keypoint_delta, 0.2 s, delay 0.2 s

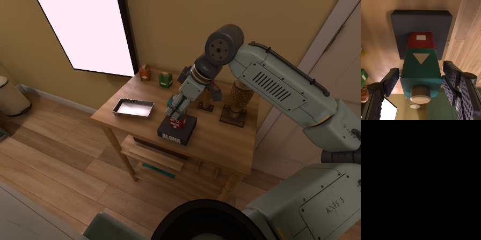R -9 367 385, -42 89 18, -38 0 -93, 73. Base. Camera 504, 0 75 66, 100 0 0

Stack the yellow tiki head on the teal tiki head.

R500441524505516480559517449
